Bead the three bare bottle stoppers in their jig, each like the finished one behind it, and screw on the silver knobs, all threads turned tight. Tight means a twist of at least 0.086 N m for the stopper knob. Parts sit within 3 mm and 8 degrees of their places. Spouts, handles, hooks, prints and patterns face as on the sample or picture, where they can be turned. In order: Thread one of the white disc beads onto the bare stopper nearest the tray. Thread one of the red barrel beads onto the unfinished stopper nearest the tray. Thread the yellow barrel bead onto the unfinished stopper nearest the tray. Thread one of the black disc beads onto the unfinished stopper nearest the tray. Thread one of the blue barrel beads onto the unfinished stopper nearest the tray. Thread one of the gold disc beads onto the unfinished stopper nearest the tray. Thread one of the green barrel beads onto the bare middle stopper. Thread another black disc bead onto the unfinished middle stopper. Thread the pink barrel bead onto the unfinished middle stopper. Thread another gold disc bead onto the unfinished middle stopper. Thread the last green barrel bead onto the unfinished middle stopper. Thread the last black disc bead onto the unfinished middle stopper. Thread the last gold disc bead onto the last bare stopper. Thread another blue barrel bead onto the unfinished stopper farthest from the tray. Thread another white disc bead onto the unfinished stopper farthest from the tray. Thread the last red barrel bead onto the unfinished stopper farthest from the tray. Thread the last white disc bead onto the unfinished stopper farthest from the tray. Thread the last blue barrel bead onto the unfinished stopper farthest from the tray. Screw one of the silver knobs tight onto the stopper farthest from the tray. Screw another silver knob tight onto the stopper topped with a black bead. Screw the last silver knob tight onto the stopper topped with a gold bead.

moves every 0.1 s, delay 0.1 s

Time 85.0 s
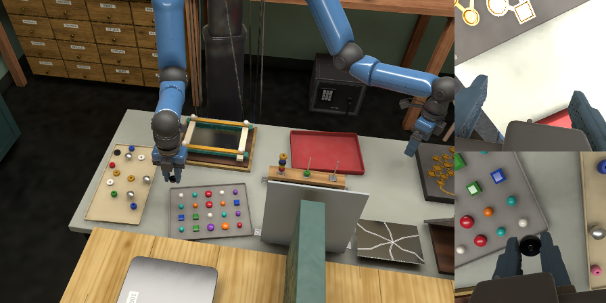C547 R462742446499600500401499517025e457704526 L657738475500600500428500430094e602690536

R551489509497500498500
R551489509497500498500
R550490508497500498500
R550491508498500498500
R551491508499499498500
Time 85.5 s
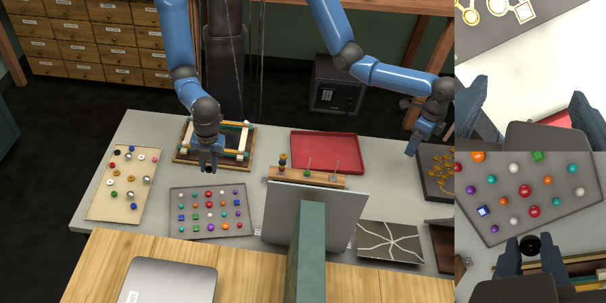C547 R490736450501600495402502517025e465704527 L657738475500600500428500430094e602690536

R551492508
R551494509501500499500
R552494509
R552495509503500501500
R551496509504500502500
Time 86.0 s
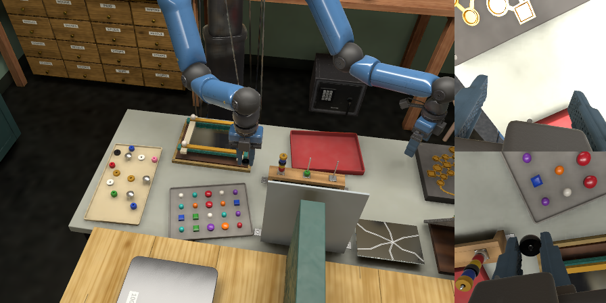C547 R518731453503600495401504517025e477700524 L657738475500600500428500430094e602690536

R551497508503500501500
R551498508502500501500
R551499509
R550501510
R547503509
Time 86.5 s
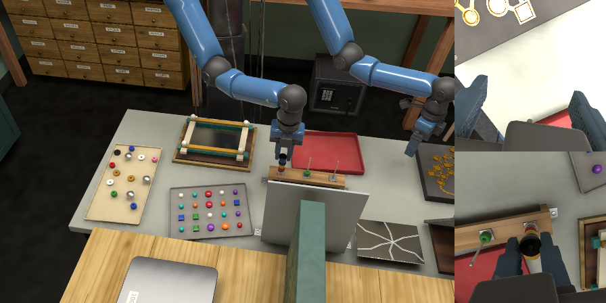C547 R547730457499600500401499517025e494690518 L657738475500600500428500430094e602690536

R541503508
R529503506
R516502504
R506501503
hold
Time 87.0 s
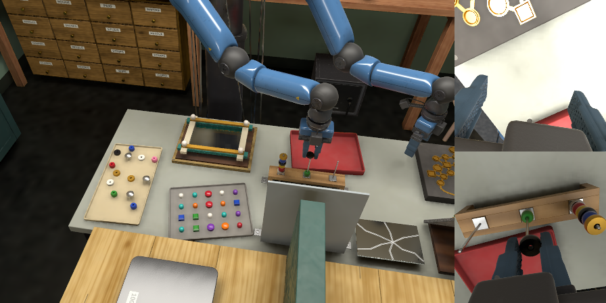C547 R567732460499600500401499517025e506680516 L657738475500600500428500430094e602690536

hold
hold
hold
hold
R499502501
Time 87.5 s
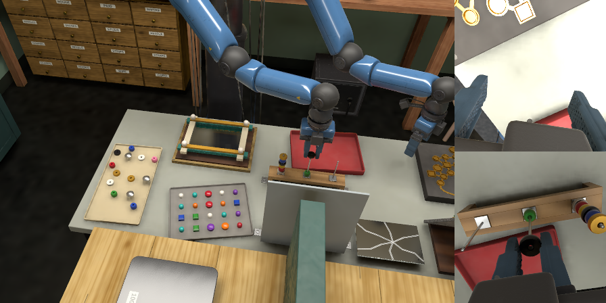C547 R567732460500600500401500517025e506680516 L657738475500600500428500430094e602690536

R499504500
R498505501
R498507502
R499509502
R499512502
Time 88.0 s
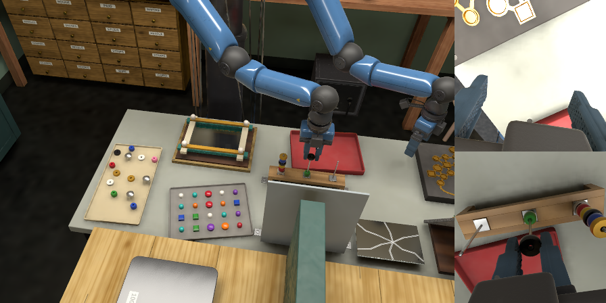C547 R567734460500600500401500517025e506680516 L657738475500600500428500430094e602690536

R499519502
R498526503
R498526503
R498523503
R498516502
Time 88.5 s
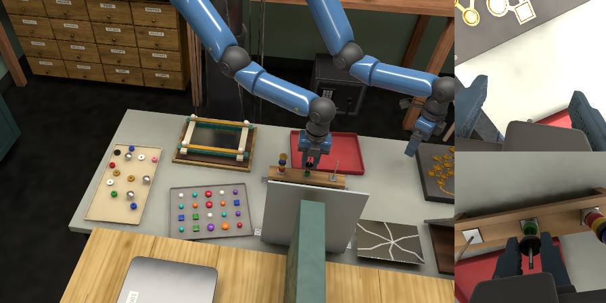C547 R567745460500600500401500517025e506680516 L657738475500600500428500430094e602690536

R498509503500500500510
R498503503500500500506
hold
hold
hold
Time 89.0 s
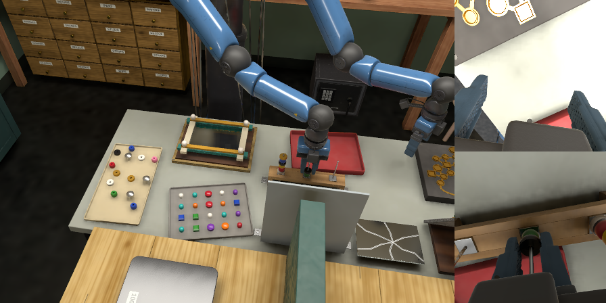C547 R567750460500600500401500517031e507679515 L657738475500600500428500430094e602690536

hold
hold
hold
R496495498
R494490492
R487483485
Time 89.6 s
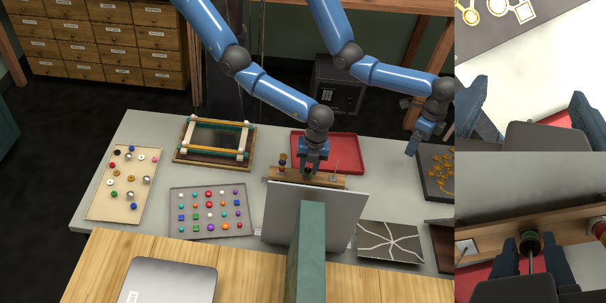C547 R567749458500600500401500517031e507679515 L657738475500600500428500430094e602690536

R477478482
R465477484
R456479490
R451483498
R449487504
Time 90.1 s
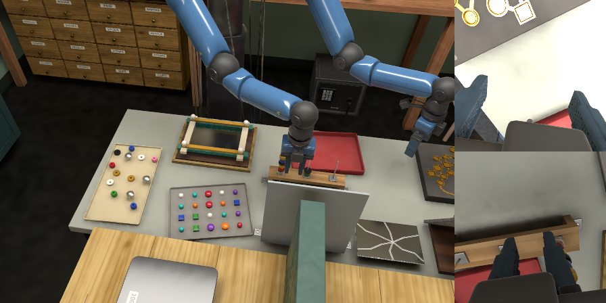C547 R550738450500600500401500517031e498684513 L657738475500600500428500430094e602690536

R448491508
R448493511500500500500
R448496513497500499500
R448498515495500497500
R448500517494500497500
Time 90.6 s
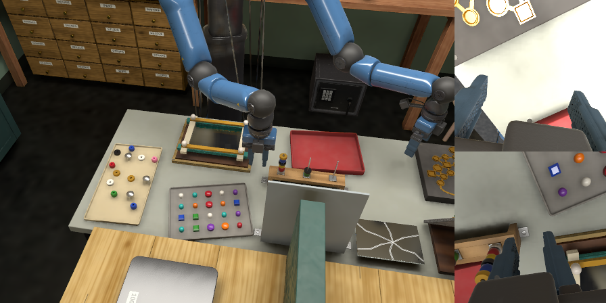C547 R522733455502600497401503517031e481698522 L657738475500600500428500430094e602690536

R448501518494500498500
R450503518495500499500
R450504518496500500500
R450506519498500501500
R450507520499500502500
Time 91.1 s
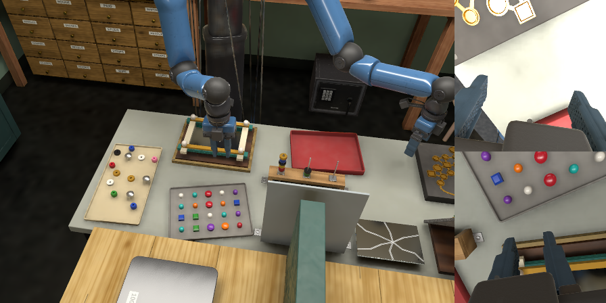C547 R494734464506599487402508516031e464708540 L657738475500600500428500430094e602690536

R451508520500500502500
R451510520502500503500
R451512520503500503500
R452514521504500503500
R453516521505500503500
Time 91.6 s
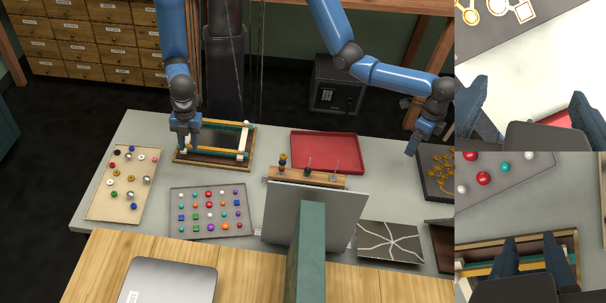C547 R468738474502599490401504516031e455711555 L657738475500600500428500430094e602690536

R454519520506500502500
R455523519506500501500
R457527518505500501500
R463530516503501501500
R470531512
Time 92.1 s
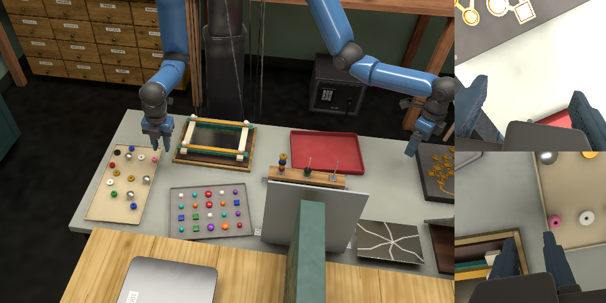C547 R444750484501600499401501517031e455711564 L657738475500600500428500430094e602690536

R480525508
R490517505
R496509502
hold
hold
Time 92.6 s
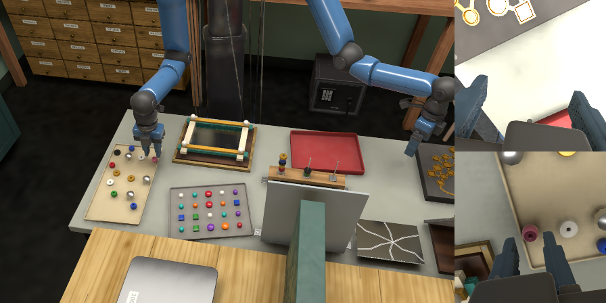C547 R437759487500600500401500517031e456711567 L657738475500600500428500430094e602690536

hold
R500505502
R500509502
R500512502
R500514501
R500512501
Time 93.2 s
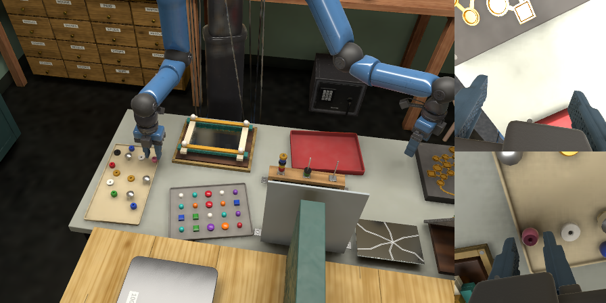C547 R437762487500600500401500517031e456711567 L657738475500600500428500430094e602690536

R499508501
R499505502
hold
hold
R500500501500500500482
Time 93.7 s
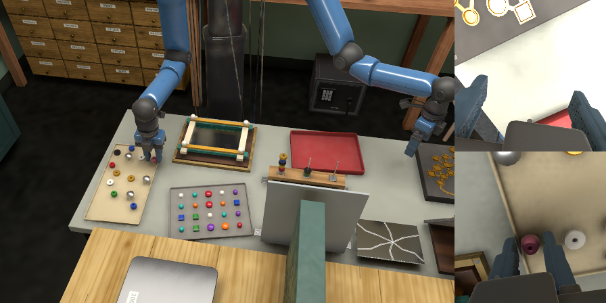C547 R437766487500600500401500517031e456711568 L657738475500600500428500430094e602690536

hold
hold
hold
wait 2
R499500501
R499495501
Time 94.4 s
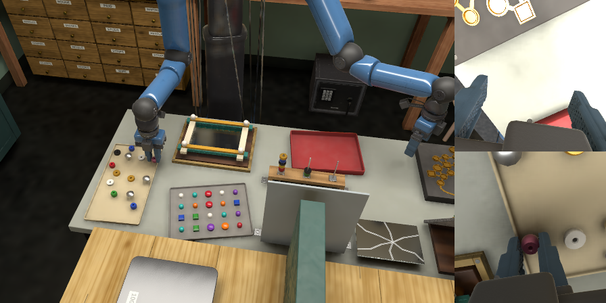C547 R437766487500600500401500517021e456711568 L657738475500600500428500430094e602690536

R500488501
R502481501
R505475501
R515469498
R527466495
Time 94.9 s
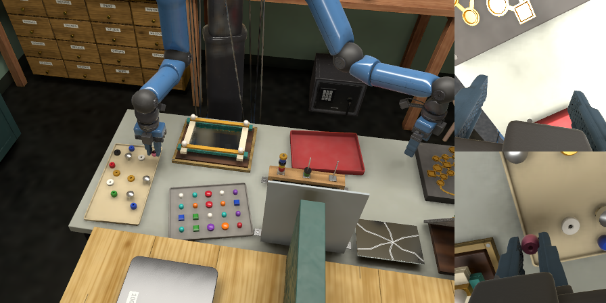C547 R439756487500600500402500517021e456711567 L657738475500600500428500430094e602690536

R538470495498499500500
R545476496496499499500
R549483497495500498500
R551487499495500498500
R552490500496500497500
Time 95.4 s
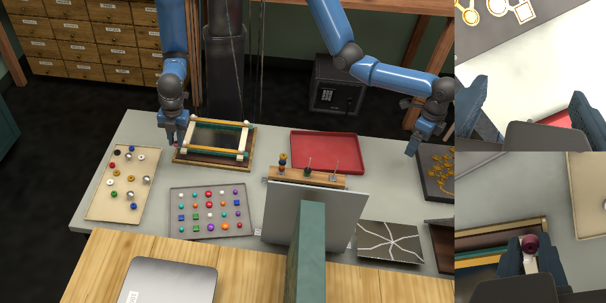C547 R461742484500600494401501517021e454711565 L657738475500600500428500430094e602690536

R553492500497500497500
R554494500498500496500
R554495500498500496500
R554495500499500497500
R554495500500500497500
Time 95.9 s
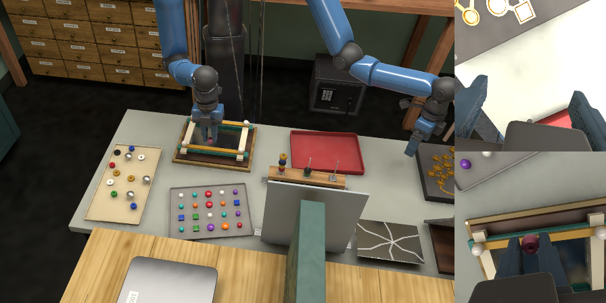C547 R490737483505599489402506517021e455711560 L657738475500600500428500430094e602690536

R554496499500500497500
R553497497500499497500
R553497496501499498500
R553496494502500499500
R553496492503500500500
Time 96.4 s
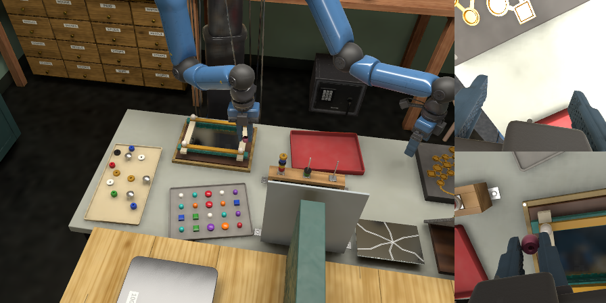C547 R519734481508599490402509516021e465709547 L657738475500600500428500430094e602690536

R553496490503500502500
R551496487504500504500
R550496484505500505500
R548496480505500504500
R546495477503500502500
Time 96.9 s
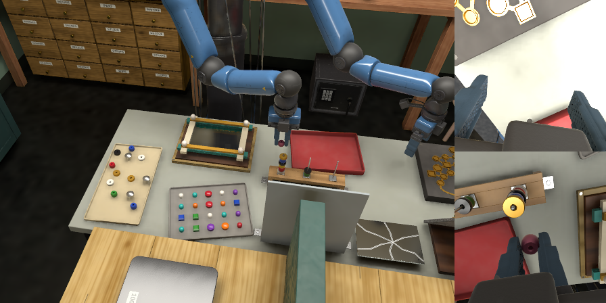C547 R548732473501600498401501517021e488699530 L657738475500600500428500430094e602690536

R541495475
R534496476
R522497481
R512498488
R504499495
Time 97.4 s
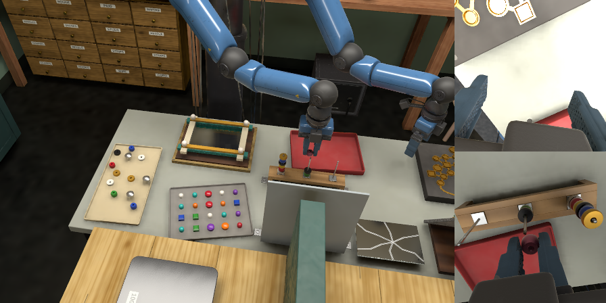C547 R567730461500600500401500517021e505681517 L657738475500600500428500430094e602690536

hold
hold
hold
hold
R498501501
hold
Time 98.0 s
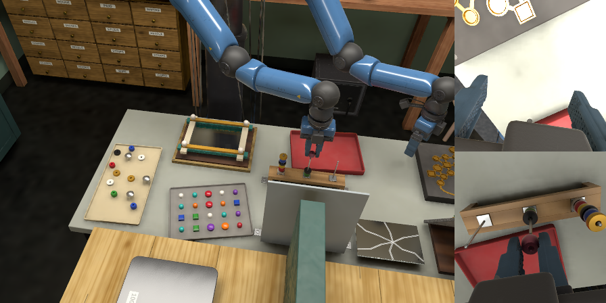C547 R567730460500600500401500517021e506680516 L657738475500600500428500430094e602690536

hold
hold
R499503502
R499506502
R499506502
R499507502
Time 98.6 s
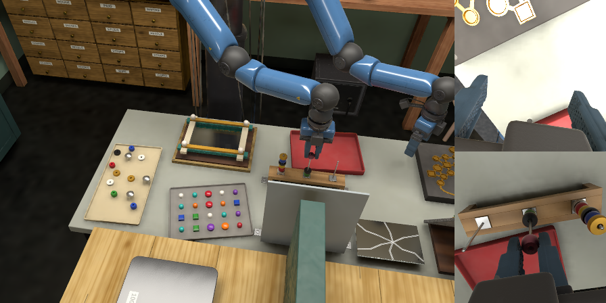C547 R567732460500600500401500517021e506680515 L657738475500600500428500430094e602690536

R499513503
R498520503
R498525502
R498526502
R498520503
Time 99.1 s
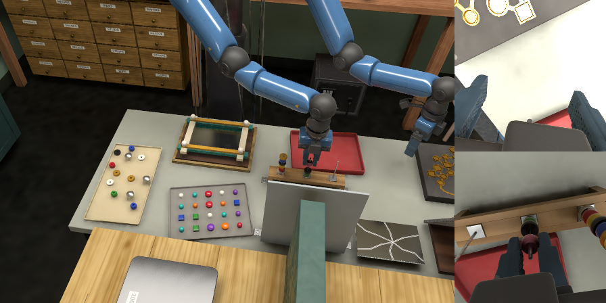C547 R567742460500600500401500517021e506680516 L657738475500600500428500430094e602690536

R498512503500500500513
hold
hold
R498500502
hold
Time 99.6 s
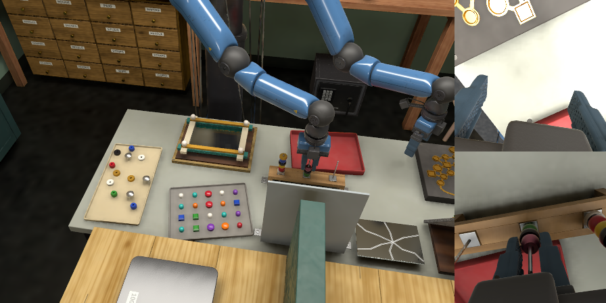C547 R567746460500600500401500517030e506680516 L657738475500600500428500430094e602690536

hold
hold
R499499503
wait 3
R497497497
R494494491
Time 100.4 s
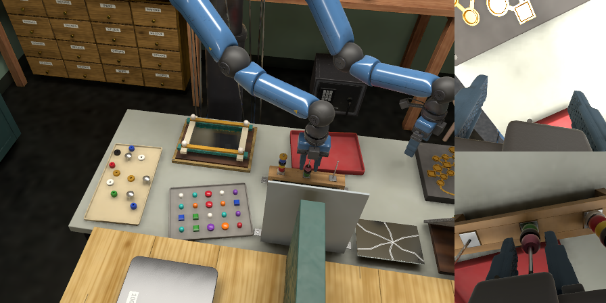C547 R567746460500600500401500517034e506680515 L657738475500600500428500430094e602690536

R485489483
R476485478
R465484479
R455486484
R450489491
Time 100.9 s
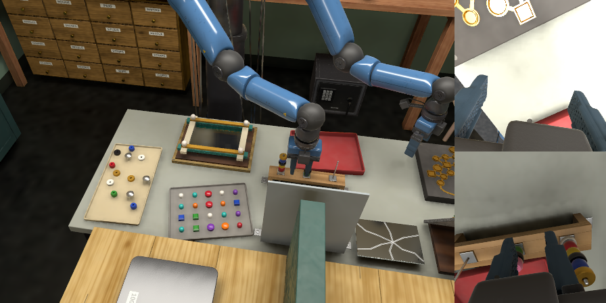C547 R555739449500600500401500517034e501680511 L657738475500600500428500430094e602690536

R448491496
R448494501
R448496503
R448498505
R448499507
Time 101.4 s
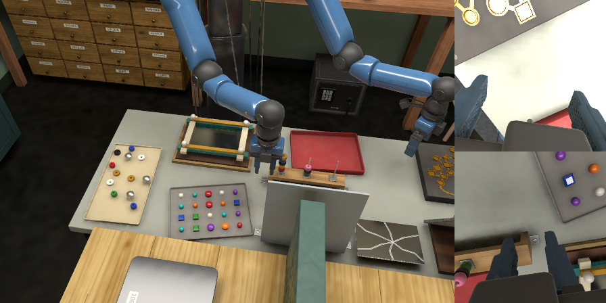C547 R527735447501600500401501517034e485693515 L657738475500600500428500430094e602690536

R448500508498500500500
R448501509496500499500
R448503511496500499500
R448503511496500499500
R449504510497500500500
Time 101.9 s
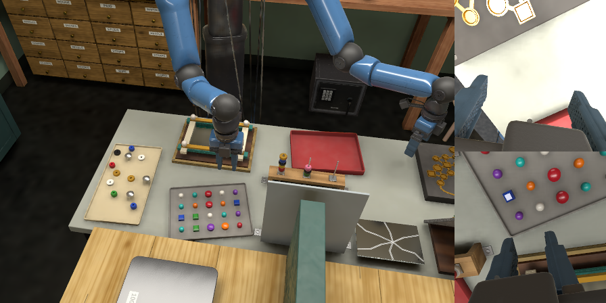C547 R498735452502600495401503517034e469703526 L657738475500600500428500430094e602690536

R450506511498500501500
R449508511
R449508511
R450509511501500502500
R450510512502500502500
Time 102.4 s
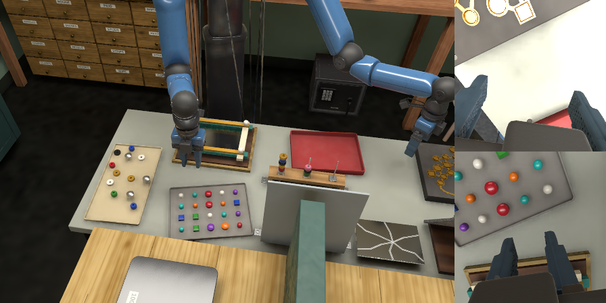C547 R471738457502600492401503516034e458708538 L657738475500600500428500430094e602690536

R450512512504500502500
R451514511505500501500
R451516510504500501500
R451517510
R452520510501501501500
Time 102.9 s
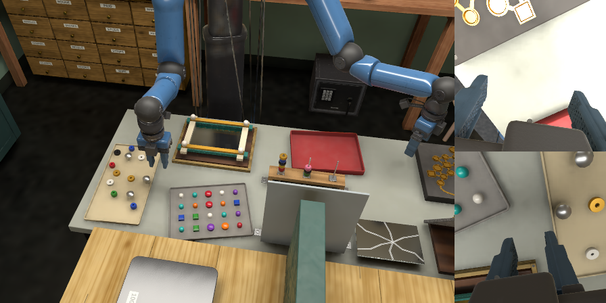C547 R444746463501600499401501516034e453709542 L657738475500600500428500430094e602690536

R454522509
R459523507
R465523505
R475518503
R485511502
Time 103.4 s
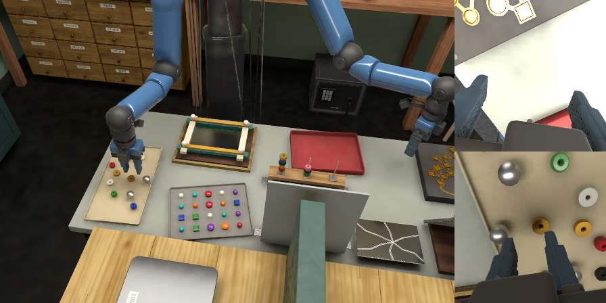C547 R421757466500600500401500517034e449709544 L657738475500600500428500430094e602690536

R493505502
hold
hold
hold
hold
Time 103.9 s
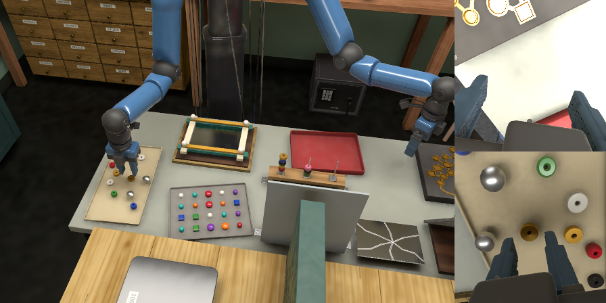C547 R419759467500600500401500517034e448709544 L657738475500600500428500430094e602690536

R500506500
R501511500
R501515501
R500517502
R500514502
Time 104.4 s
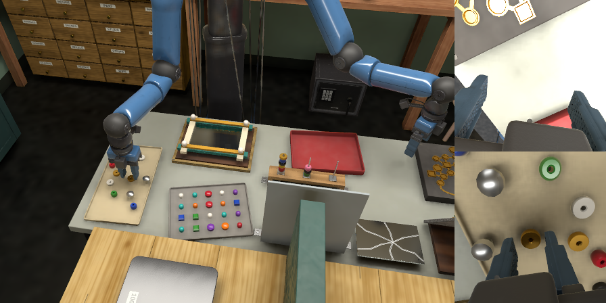C547 R419764466500600500401500517034e448709544 L657738475500600500428500430094e602690536

R500510502
R500506501
hold
hold
R499500502500500500483
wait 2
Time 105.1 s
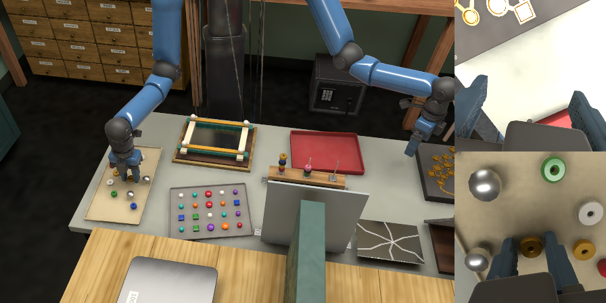C547 R419768466500600500401500517034e448709544 L657738475500600500428500430094e602690536

R500500501
hold
hold
R500499501
R501494501
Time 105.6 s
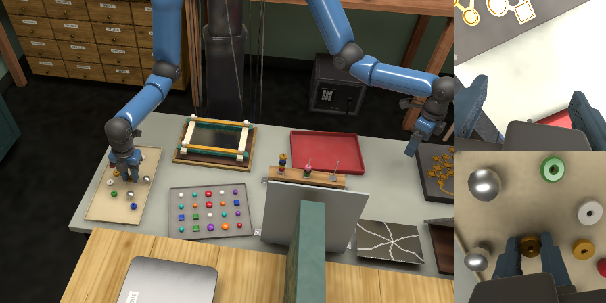C547 R419768466500600500401500517025e448709544 L657738475500600500428500430094e602690536

R503487501
R513477501
R525470501
R536470500
R544473500
